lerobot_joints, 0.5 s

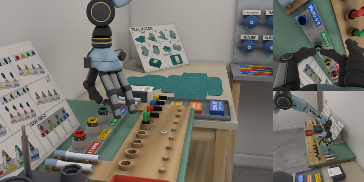R joints 33 57 22 80 -25 47 -132, 807 -257 65, 1 1 -100, -63 78 0, 10, tips 0 -19 158, 30 95 177, 0 15 160, -30 95 177. Torso joints 602. Camera 844 692 375, -14 -95 -28, -99 15 0
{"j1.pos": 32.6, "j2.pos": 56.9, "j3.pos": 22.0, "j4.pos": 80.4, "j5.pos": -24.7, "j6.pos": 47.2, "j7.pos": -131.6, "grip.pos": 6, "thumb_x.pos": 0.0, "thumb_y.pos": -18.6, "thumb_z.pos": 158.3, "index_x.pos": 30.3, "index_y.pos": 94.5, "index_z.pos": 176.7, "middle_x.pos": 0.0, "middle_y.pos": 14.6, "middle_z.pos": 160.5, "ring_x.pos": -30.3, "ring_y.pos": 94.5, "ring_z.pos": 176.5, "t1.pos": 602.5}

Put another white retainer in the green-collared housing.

{"j1.pos": 32.4, "j2.pos": 58.0, "j3.pos": 21.7, "j4.pos": 80.0, "j5.pos": -25.0, "j6.pos": 46.5, "j7.pos": -131.4, "grip.pos": 0, "thumb_x.pos": 0.0, "thumb_y.pos": -15.0, "thumb_z.pos": 155.7, "index_x.pos": 30.3, "index_y.pos": 95.0, "index_z.pos": 176.1, "middle_x.pos": 0.0, "middle_y.pos": 7.9, "middle_z.pos": 157.4, "ring_x.pos": -30.3, "ring_y.pos": 94.4, "ring_z.pos": 176.6, "t1.pos": 602.5}
